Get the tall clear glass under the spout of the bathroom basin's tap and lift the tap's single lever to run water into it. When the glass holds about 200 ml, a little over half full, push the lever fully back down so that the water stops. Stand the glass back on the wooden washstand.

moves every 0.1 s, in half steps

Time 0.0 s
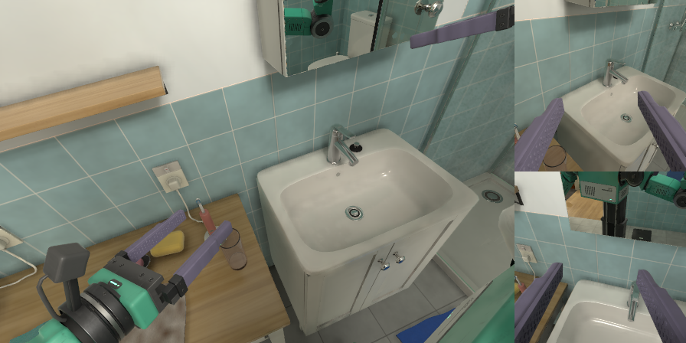C545 R562541355445541573582511556080e630579316 L470577304546526585589482458080e460615209

R500498498 L500498498
hold
Re490506512
hold
Re485506516
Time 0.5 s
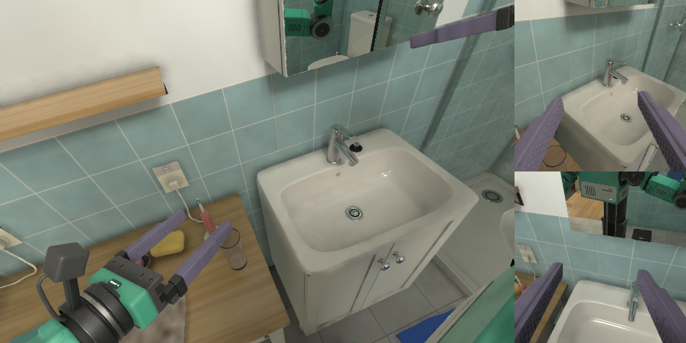C545 R562541355445541573582511556080e628579317 L470577304546527585589482458080e460615210

Re480510521
R494502499500498500500
R485508505500496498500
R469518515501492496500
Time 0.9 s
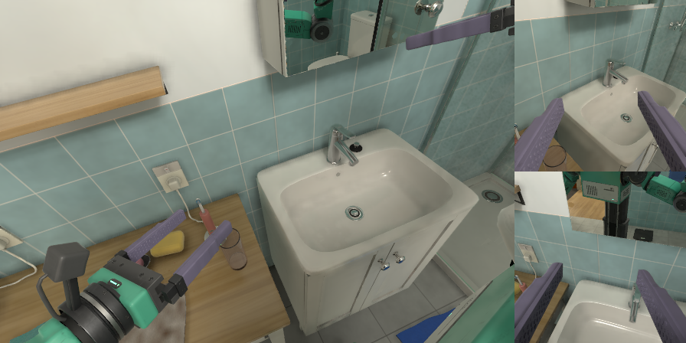C545 R560541356444541572582511557080e625581320 L470577304546527585589482458080e460615210

R451528526501486496500
R435538533499482496500 L500500498
R425548535499478494500e500504498
R419556532501476494500
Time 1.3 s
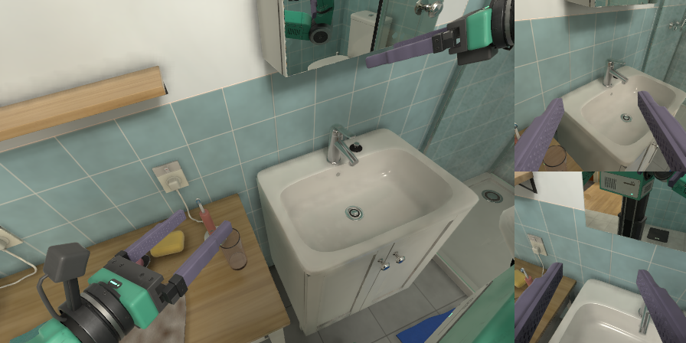C545 R546550364437544564574508567080e625582320 L470577304546527585589482458080e460615209

R418560526501476494500
R419564520501478494500
R423570513501480496500
R426576503501482496500
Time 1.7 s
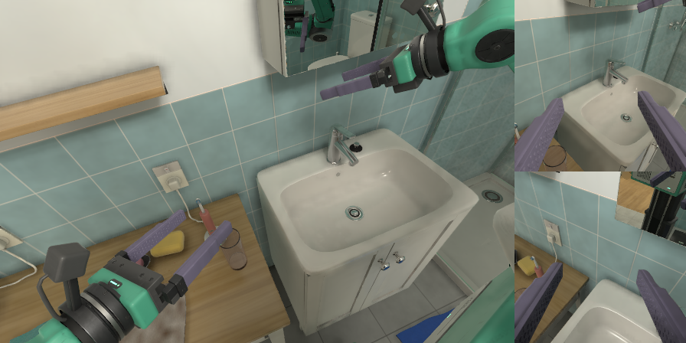C545 R528565369430547553562504578080e625581321 L470577304546527585589482458080e460615209

R430580496501484496500
R433582486499482496500
R437584479499480496500
R440586473501482496500
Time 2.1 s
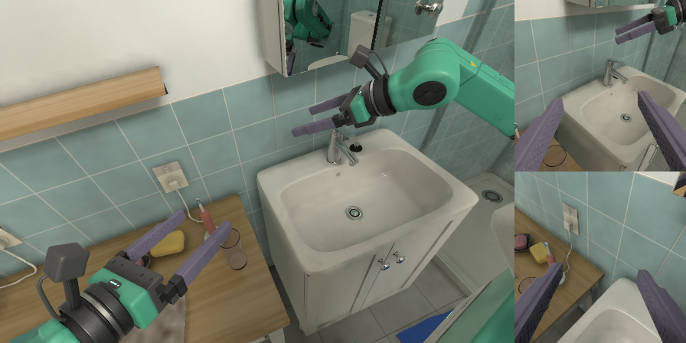C545 R513584367425551543551503586080e620586323 L470577304546527585589482458080e460615209

R443586465501482496500
R449586458499480496500
R451586455499478494500
R454586451499478494500
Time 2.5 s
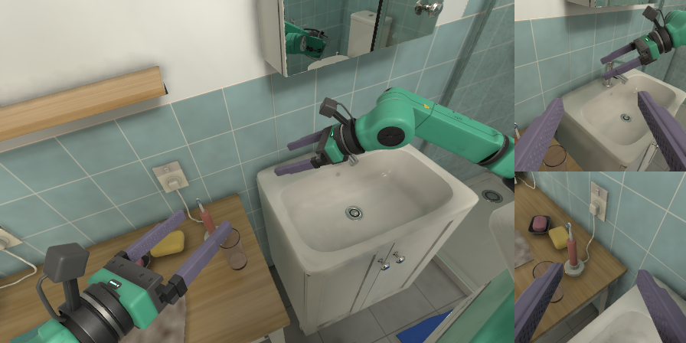C545 R501604358422554531538501593080e614596323 L470577304546527585589482458080e460615209

R457584448499478494500
R456586451499480494500
R454586459499482494500
R449586465499480494500
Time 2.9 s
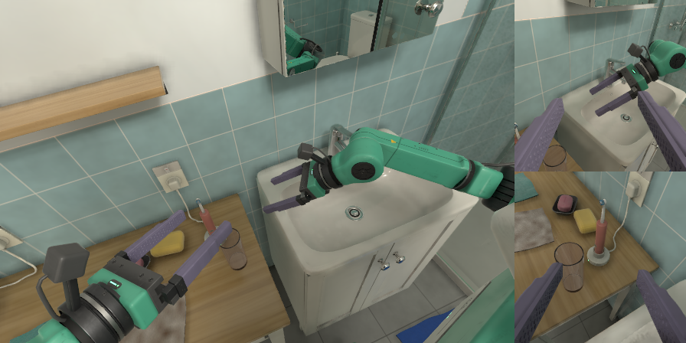C545 R490624348420558519523500597080e607604322 L470577304546527585589482458080e460615209

R446588470499476494500
R445588476499476494500
R447586478499478494500
R452574483501480494500
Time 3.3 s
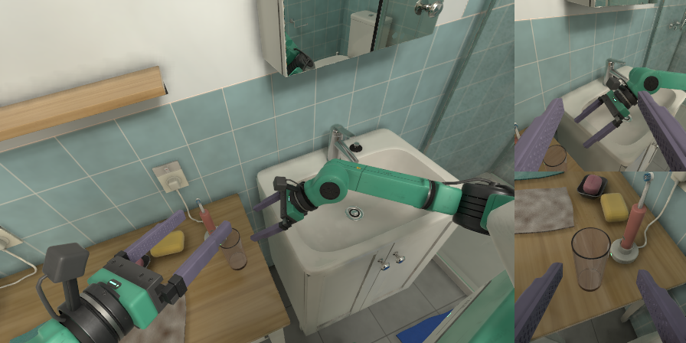C545 R478644342422562504505500600080e594612320 L469577304546527585589482458080e460615209

R459562489501484496500
R471544493500490498500
R483526495500494498500
R494510497
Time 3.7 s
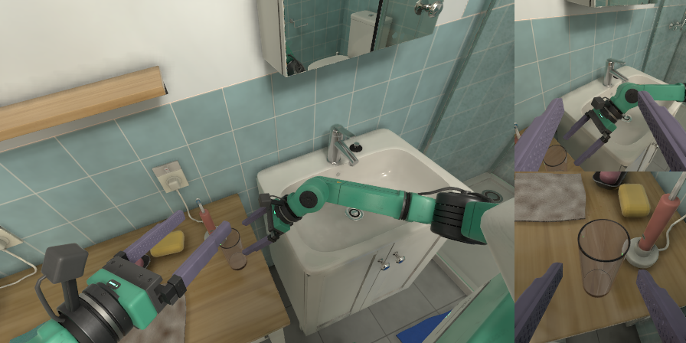C545 R470655340423564496495500600080e585614319 L469577304546527585589482458080e460615209

R500500500
hold
R502498500500500500500
hold
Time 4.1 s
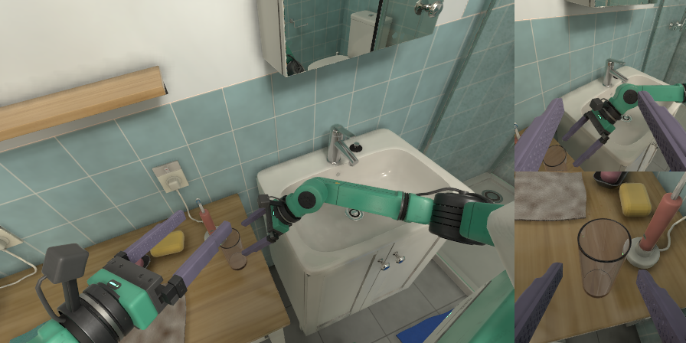C545 R470655340423564496495500600080e584614319 L470577304546526585589482458080e460615209

hold
R498502500
R492508499
R480516498
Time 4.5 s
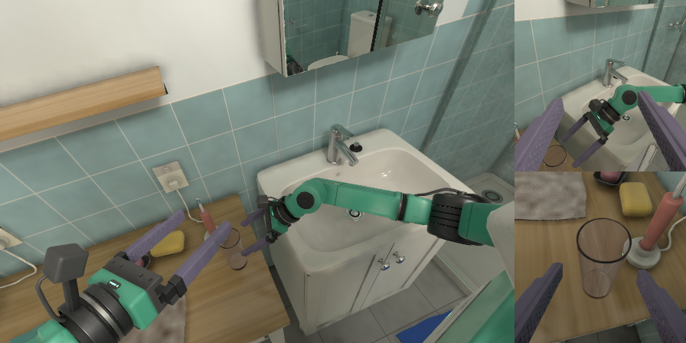C545 R469656340423564496495500600080e583615319 L470577304546526585589482458080e460615209

R468524498
R462530497
R462532497
R464530498
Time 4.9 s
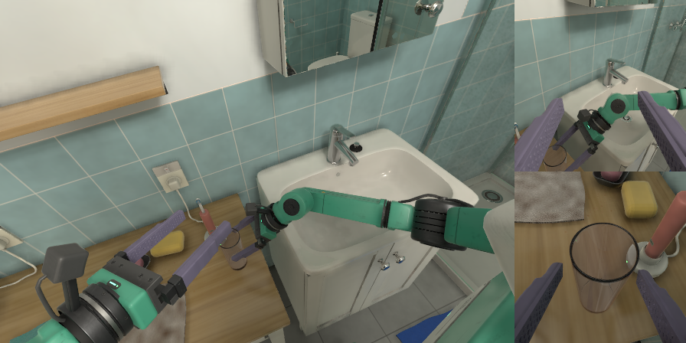C545 R460663340423564496495500600080e573616317 L469577304546527585589482458080e460615209

R466528496
R472520497
R484514497
R494506499
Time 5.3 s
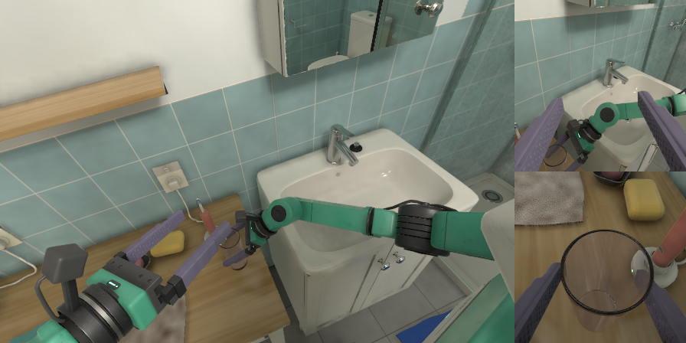C545 R454668340423564496495500600080e565615315 L469577304546526585589482458080e460615209

R500500500
hold
R502498498500500500460
R502498498500500500460
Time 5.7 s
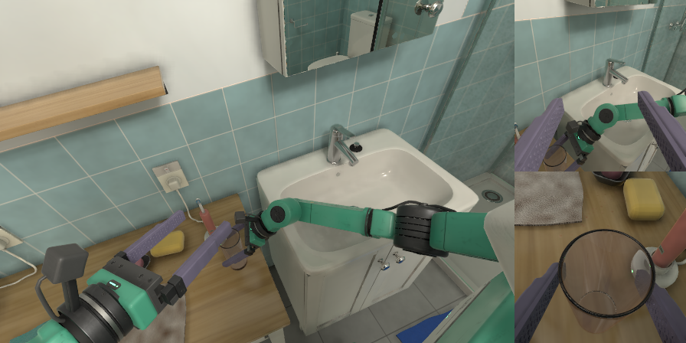C545 R454668340423564496495500600080e565615314 L469577304546526585589482458080e460615209

R502498498500500500460
R502498498500500500460
R502498498500500500490
R502498498500500500490
